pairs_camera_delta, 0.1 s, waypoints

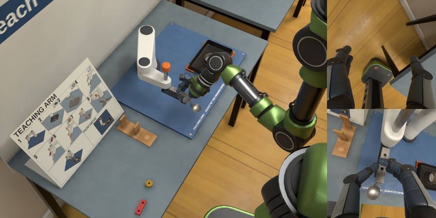R 70 -67 1436, -50 14 86, 25 -92 30, 6, tips 0 -14 145, 12 2 144, -12 16 147. L -261 534 1117, -13 50 86, -19 -86 47, 126, tips 0 75 145, 12 -74 147, -12 -74 147. Base. Camera 2092, 1 -57 -82

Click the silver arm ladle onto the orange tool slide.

R: position x=-1 y=-1 z=+2 rotation rx=-3.6 ry=+1.8 rz=-1.9 grip=-6 thumb thumb_x=+0 thumb_y=+8 thumb_z=-3 index index_x=+0 index_y=+0 index_z=+0 middle middle_x=+0 middle_y=-12 middle_z=-4 | L: position x=+1 y=+0 z=+0 rotation rx=+0.0 ry=-0.1 rz=+0.0 | base forward=+0 left=+0 turn_left=+0.0
